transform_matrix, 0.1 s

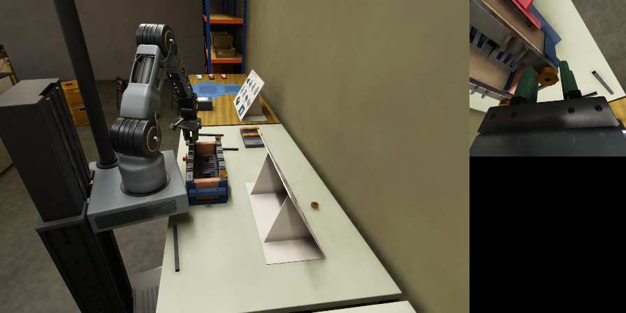R 283 352 139, 1 0 -100, -69 73 0, 37. Base. Camera 97 -736 682, 31 80 -51, 94 -35 2
matrix: -0.729 -0.685 0.005 0.283 -0.685 0.729 0.003 0.352 -0.006 -0.001 -1.000 0.139; gripper: 0.037
base: 0.000 0.000 0.000

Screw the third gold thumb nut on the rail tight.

matrix: -0.728 -0.685 0.005 0.283 -0.685 0.728 0.003 0.351 -0.006 -0.002 -1.000 0.139; gripper: 0.000
